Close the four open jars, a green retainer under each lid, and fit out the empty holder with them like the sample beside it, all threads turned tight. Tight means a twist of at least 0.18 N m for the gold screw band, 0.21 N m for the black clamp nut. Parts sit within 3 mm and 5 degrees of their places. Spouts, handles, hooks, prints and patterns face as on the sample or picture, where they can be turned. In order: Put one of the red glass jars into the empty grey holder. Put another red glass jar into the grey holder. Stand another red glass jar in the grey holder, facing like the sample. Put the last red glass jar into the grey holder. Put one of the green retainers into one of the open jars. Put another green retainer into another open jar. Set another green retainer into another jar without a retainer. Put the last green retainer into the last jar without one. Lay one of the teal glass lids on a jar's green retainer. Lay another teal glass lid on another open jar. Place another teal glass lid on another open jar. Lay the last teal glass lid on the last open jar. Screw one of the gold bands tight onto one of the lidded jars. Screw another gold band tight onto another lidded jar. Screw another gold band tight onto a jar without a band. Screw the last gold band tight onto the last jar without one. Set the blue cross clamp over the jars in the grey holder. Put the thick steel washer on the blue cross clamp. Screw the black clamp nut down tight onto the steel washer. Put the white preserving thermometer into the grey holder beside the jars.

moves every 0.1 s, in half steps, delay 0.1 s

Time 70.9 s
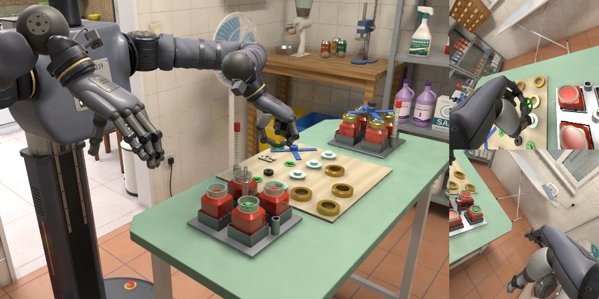C523 R459569406500600500596500473096t515488623i521606624m504606625r487607622l472604602e371560385 L530601486501600500402501518003t517466606i518442608m507455563r490457556l478458551e521561570

L415502440499516502500m500501502l501501502
L414500442500516500500m500501503r500501502
L416502443500514500500r500501502e494498417
L420508446500514500500e493482423
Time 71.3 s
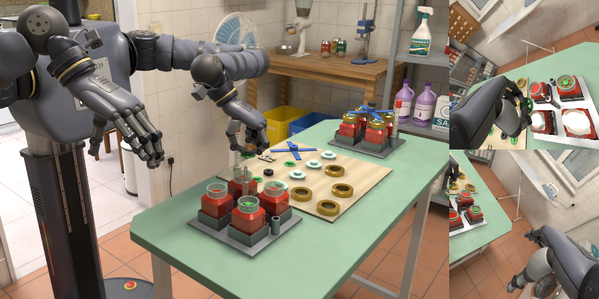C523 R459569406500600500596500473096t515488623i521606624m504606625r487607622l472604602e371560385 L511601473500600500405500530002t518466606i518442608m507456565r490458558l478459553e521562554

L435522457500512500500e490490439
L453540468499508502500e491508458
L476552483499504502500e492526477
L491552493e495530495
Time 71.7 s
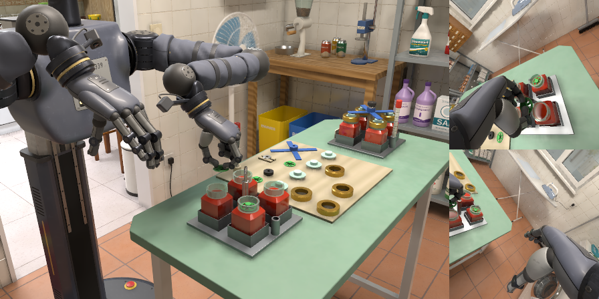C523 R459569406500600500596499473096t515488623i521606624m504606625r487607622l472604602e371560385 L497606463500600500408500538002t518466606i518442608m507456566r490458559l479459553e519561540

L498538499500502500500
L499520502
L499506502
L500502500
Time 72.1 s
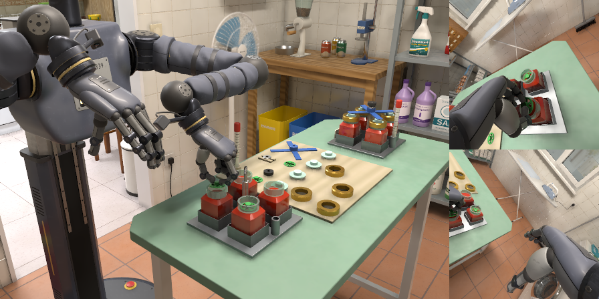C523 R459569406500600500596500473096t515488623i521606624m504606625r487607622l472604602e371560385 L495614462500600500408500540002t518466606i518442608m507456566r490458559l479459553e519566539

hold
hold
L499502502
L499504502
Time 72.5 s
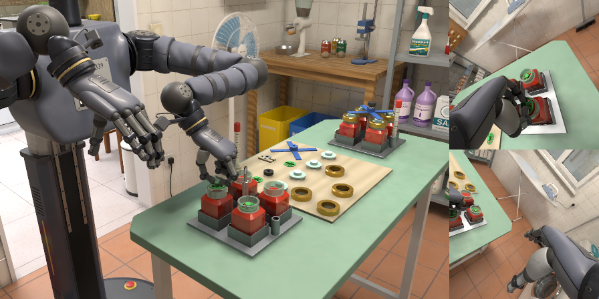C523 R459569406500600500596500473096t515488623i521606624m504606625r487607622l472604602e371560385 L496615462500600500408500540002t518466606i518442608m507456566r490458559l479459553e518566539

L499506502
L499508502
L499508502
L500506500
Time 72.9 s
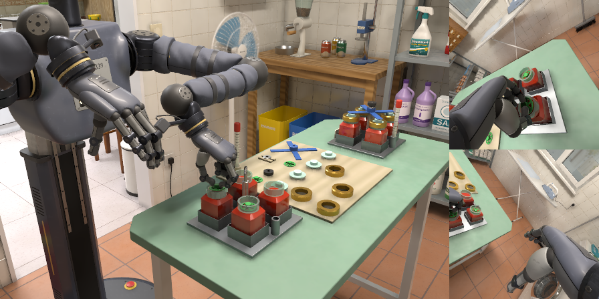C523 R459569406500600500596499473096t515488623i521606624m504606625r487607622l472604602e371560385 L495616463500600500408500540002t518466606i518442608m507456566r490458559l479459553e518567539

L500504500
Li501502499m500500501l500500501
Li500501500m500500501l500500501
L500498500t500501500i500499500m500500499l500500499
